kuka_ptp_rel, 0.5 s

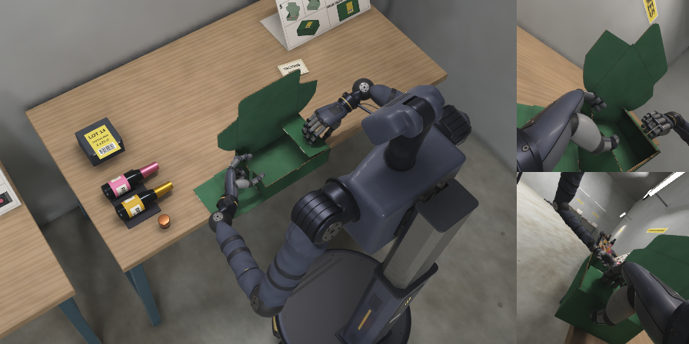R joints 13 43 -28 106 105 -63 -71, 400 -107 870, 1 50 -87, 2 87 50, 58, tips 15 10 125, 21 83 125, 4 83 125, -12 84 121, -27 86 109. L joints -8 28 -10 94 125 -46 -23, 438 126 864, -5 -99 -10, -99 6 -14, 59, tips 22 -11 124, 24 -86 125, 8 -86 125, -10 -41 65, -21 -39 59. Torso joints 714. Base. Camera -336 769 2502, 39 -34 -86, -60 -80 4

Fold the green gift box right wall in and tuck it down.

R: PTP_REL {A1 0.45, A2 -0.22, A3 -1.38, A4 -0.35, A5 -2.65, A6 0.32, A7 0.78}
R: GRIP(58.8)
L: GRIP(62.0)
